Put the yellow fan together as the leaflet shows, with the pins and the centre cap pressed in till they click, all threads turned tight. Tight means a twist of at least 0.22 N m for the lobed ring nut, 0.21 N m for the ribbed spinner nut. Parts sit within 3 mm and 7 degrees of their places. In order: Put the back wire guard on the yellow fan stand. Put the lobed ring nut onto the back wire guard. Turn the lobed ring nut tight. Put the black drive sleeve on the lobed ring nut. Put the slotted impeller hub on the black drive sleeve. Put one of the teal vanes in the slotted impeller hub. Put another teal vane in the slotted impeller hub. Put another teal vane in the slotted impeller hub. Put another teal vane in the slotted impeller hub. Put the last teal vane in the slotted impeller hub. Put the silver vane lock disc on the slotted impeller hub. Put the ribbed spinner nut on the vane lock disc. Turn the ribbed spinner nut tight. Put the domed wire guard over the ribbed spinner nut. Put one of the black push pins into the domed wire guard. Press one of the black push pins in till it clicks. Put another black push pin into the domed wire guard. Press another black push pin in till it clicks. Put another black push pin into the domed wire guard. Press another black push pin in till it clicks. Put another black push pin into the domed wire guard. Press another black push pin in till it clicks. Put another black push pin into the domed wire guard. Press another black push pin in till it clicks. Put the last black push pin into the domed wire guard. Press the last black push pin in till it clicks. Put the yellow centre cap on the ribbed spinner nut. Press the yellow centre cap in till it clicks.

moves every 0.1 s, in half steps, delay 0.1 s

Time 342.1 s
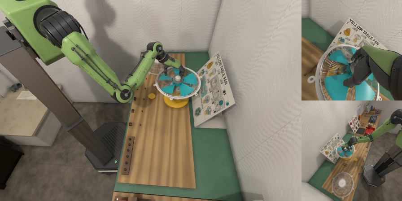C552 R524668431500600500600500501070t515504624i521589625m504589625r489594621e455643374

R496502458500520500500
R493500456499522502500r499494501
R494500459499522502500m498493500r500499501
R504500469499518502500r500501500
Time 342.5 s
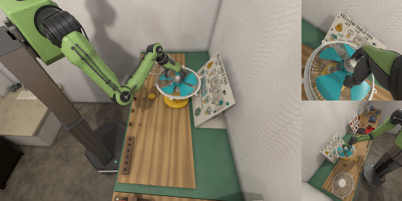C552 R524668423500600501599500487074t515504624i524594625m504592625r487588622e456641368

R515500487500510500500i498494501m500498500
R522498520500494500500i499495500
R519498547500478500500i500499500m500501500
R506498559500472500500m500501500
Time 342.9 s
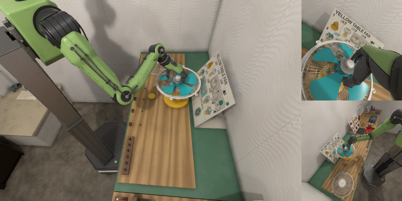C552 R527668423500600500599500486069t515504624i521588625m504588625r487590621e458640369

R492500556500472500500
R480500532500480500500
R476498504
R483500480501506498500
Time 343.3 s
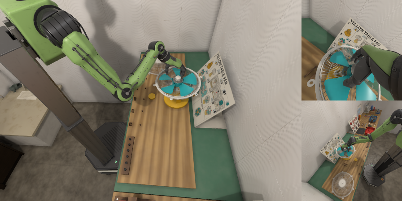C552 R525668432500600500600500503070t515504624i521589625m504589625r487590621e456642376

R495502469500514500500
R499502462499518502500r499496501
R496502458500522500500r499494501
R493500456500522500500r499494501
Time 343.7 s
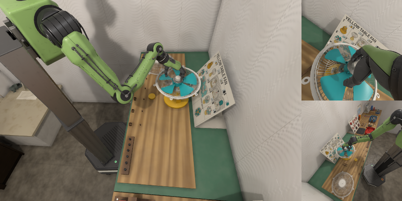C552 R524668427501600500600500494072t515504624i521589625m505593625r488592621e456642371

R492500458500520500500m498493500r500498500
R504500470499518502500r500501500
R515498483499514502500i498494501m500498500
R516498495i499495501m500501500
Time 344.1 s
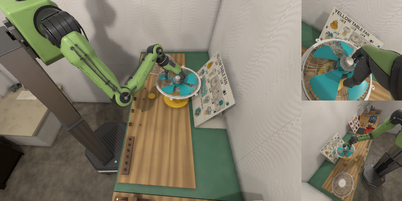C552 R524669420500600501598500481070t515504624i521591625m503588625r487589622e456640367

R507500499i500499500
hold
hold
R516502512485466499500t500505500i500496500m500496500r500496500
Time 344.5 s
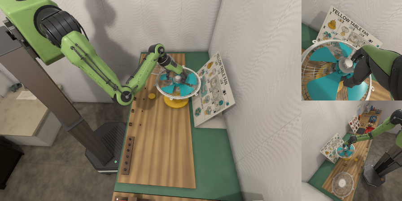C552 R526669420500600500598500479070t515504624i521588625m504589625r487590622e458640367

R530506529469434500500t500506500i500495500m500495500
R523504525467436499500t500506500i500495500r500496500
R507502513475452496500t500502500i500499500m500499500r500496500
R499500502487474496500t500507500i500497500m500498500
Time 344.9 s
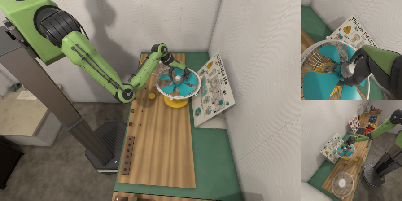C552 R531669423504598482598499518060t516510624i521584625m504585625r487586622e459640371

Rt499501500i500499500m500498500
R498498499500500500500t500506500i500496500
Rt500498500i500499500
Ri500501500
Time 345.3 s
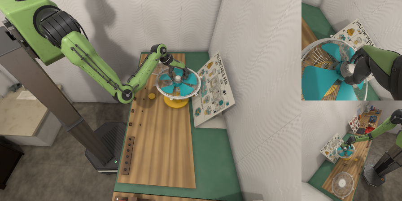C552 R530669423507597478597499525054t515514624i521581625m504583625r487583622e458640371

Ri500501500
Rt500504500i500495500m500496500r500496500
Ri500495500m500495500r500495500
Rt500505500i500495500m500495500r500495500
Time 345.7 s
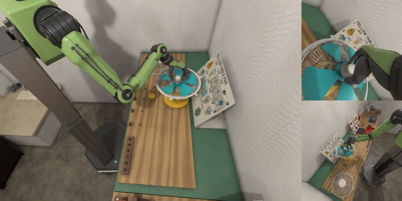C552 R530669423507597478597499525055t515512624i521581625m504582625r487583622e459640371

Rt500504500i500495500m500495500r500495500
Rt500504500i500495500m500495500r500494500
Ri500495500m500495500r500494500
Rt499504500i500495500m500495500r500494500
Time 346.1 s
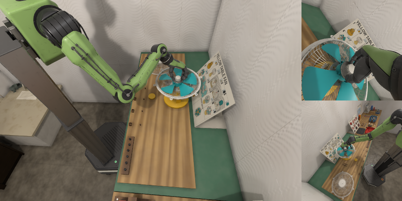C552 R530669423507597478597499525041t516518624i521573625m504575625r487575622e458640371

Ri500495500m500495500r500494500
Rt500504500i500495500m500495500r500494500
Rt500504500i500495500m500495500r500494500
Rt500504500i500500499m500495500r500494500
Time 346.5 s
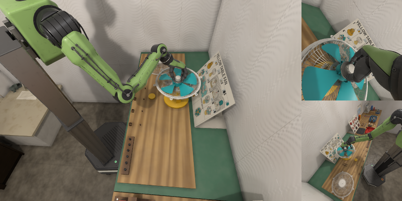C552 R530669423507597478597499525031t515522624i521569626m504569625r487567622e458640371

Rt500504500i500501500m500494500r500494500
Rt500504500m500494500r500494500
Rt500501500m500499499r500499500
Rt501509498i500494499m501497498
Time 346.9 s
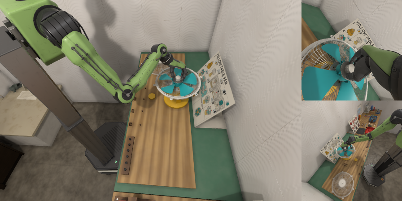C552 R530669423507597478597499525027t515526625i521569626m504565626r487560622e459640371

Rt501518495i500489497m501494497
R500500500502504501500t502526491i499485495m501491496
R501500498514528503500t502521493i499488496m500492497
R502500496530552504500t502519494i499488497m500491497r500498500
R503500495538566501500
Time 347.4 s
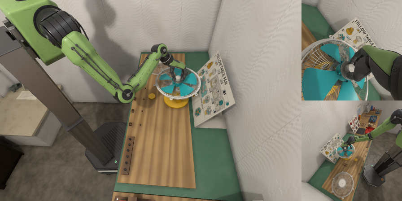C552 R530669423504598482599499517023t514528624i521567625m504565625r487562622e459640371

R502500492540568500500
R500498491539568497500t505523493i500487496
R497496492538566496500t505522494i500488497
R498496495531556495500t505524492i499487496m501491497
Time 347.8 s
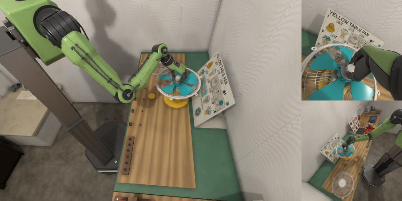C552 R531669423501600506597500475023t513527624i521567625m504564625r487560622e459640370

R499496497521540497500t505527490i499485495m501490497
R498496499512522499500t506530489
Rr500501500
Ri498487496
